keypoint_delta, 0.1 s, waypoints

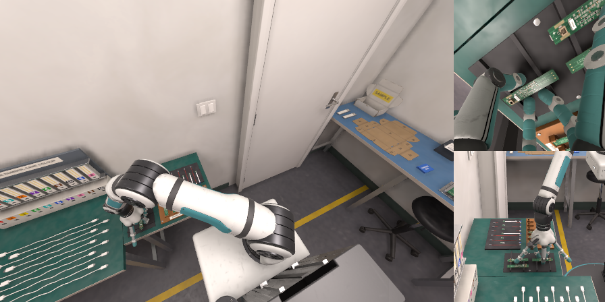R -467 912 253, 0 100 0, 90 0 43, 28, tips 0 -22 147, 112 -37 130, 13 17 147, -13 18 147, -110 -36 132. Base. Camera 1731, 0 77 63, 100 0 0

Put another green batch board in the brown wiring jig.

R501500500507500504489501496t500505500i502499498m497496500r503496500l497499497 B500500500
